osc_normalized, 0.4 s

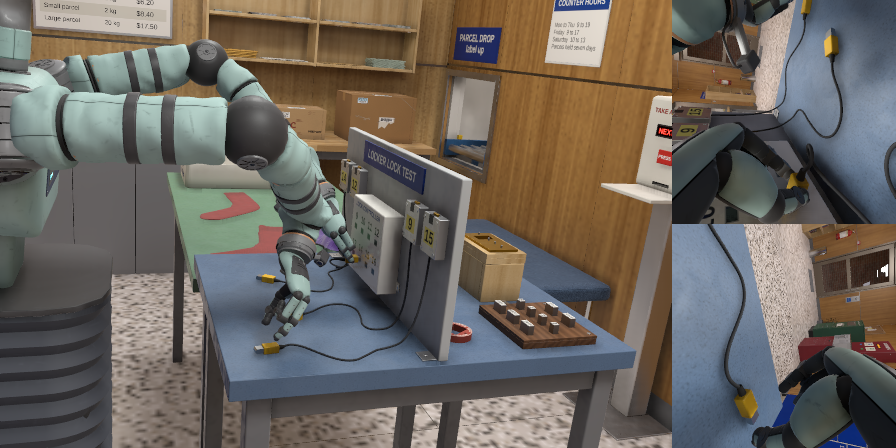R 421 -201 904, -52 -7 -85, 13 -99 0, 27, tips 13 12 104, 13 66 106, 5 36 62. L 614 18 942, 54 -2 -84, 1 100 -2, 4, tips 15 -25 104, 14 -47 106, 5 -38 53. Base. Camera 209 -1124 1338, 30 92 -27, 95 -29 8

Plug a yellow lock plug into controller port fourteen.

[0.000, -0.002, -0.001, 0.000, 0.000, 0.000, 0.33, 0.000, 0.000, 0.000, 0.000, 0.000, 0.000, 0.000, 0.000, 0.000, 0.043, -0.003, 0.001, 0.000, 0.000, 0.000, 1.00, 0.007, 0.000, 0.004, 0.000, 0.000, 0.000, 0.000, 0.000, 0.000, 0.000, 0.000, 0.000]
